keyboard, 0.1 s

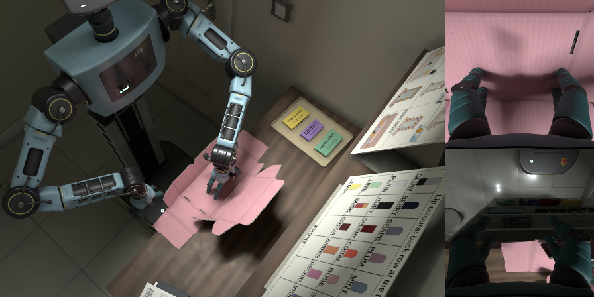R -283 1282 432, 8 100 -5, 64 -1 77, 89, tips 19 -53 132, 19 53 131, -19 53 131, -19 -53 131. L -13 1297 536, 0 100 0, 65 0 76, 112, tips 19 66 131, 19 -66 131, -19 -66 131, -19 66 131. Base. Camera 2151, -1 89 46, 100 1 0

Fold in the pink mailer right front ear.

R> d10 r3 s4 L> x11
